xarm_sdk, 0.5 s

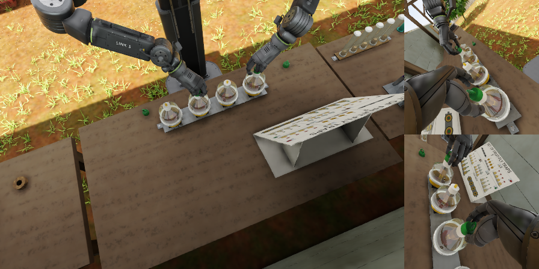R 504 -109 155, 0 0 -100, 72 69 0, 22, tips 5 22 104, 21 56 105, 5 57 105, -8 35 47, -18 35 43. L 502 139 157, -1 -1 -100, -5 100 -1, 52, tips 13 -7 104, 20 -72 105, 5 -71 105, -8 -34 55, -18 -33 50. Base. Camera 957 -201 841, -38 6 -92, 35 93 -8
right.set_servo_cartesian([503.8, -109.3, 154.9, -179.8, 0.2, 133.8])
right.set_gripper_position(231)
right.move_thumb(5.4, 21.9, 103.7)
right.move_index(20.6, 55.6, 104.9)
right.move_middle(5.5, 57.2, 105.1)
right.move_ring(-8.4, 34.9, 47.2)
right.move_little(-18.1, 34.6, 42.9)
left.set_servo_cartesian([502.4, 139.4, 156.6, -179.5, -0.4, -177.2])
left.set_gripper_position(552)
left.move_thumb(12.7, -6.5, 104.2)
left.move_index(19.7, -71.6, 104.9)
left.move_middle(5.2, -71.4, 105.1)
left.move_ring(-8.4, -34.1, 55.5)
left.move_little(-18.2, -32.5, 50.3)
base.move(0.0, 0.0, 0.0)

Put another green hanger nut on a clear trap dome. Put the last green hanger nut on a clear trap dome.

right.set_servo_cartesian([499.5, -118.9, 212.6, -179.8, 0.1, 135.4])
right.set_gripper_position(559)
right.move_thumb(11.4, 6.2, 103.8)
right.move_index(19.6, 71.9, 104.9)
right.move_middle(5.5, 72.2, 105.2)
right.move_ring(-8.4, 33.8, 52.4)
right.move_little(-18.1, 33.4, 46.9)
left.set_servo_cartesian([481.1, 136.4, 181.6, -179.5, -0.4, -174.1])
left.set_gripper_position(548)
left.move_thumb(12.5, -6.7, 104.2)
left.move_index(19.7, -71.8, 104.9)
left.move_middle(5.1, -70.7, 105.1)
left.move_little(-18.0, -32.5, 50.3)
base.move(0.2, 0.0, 0.0)
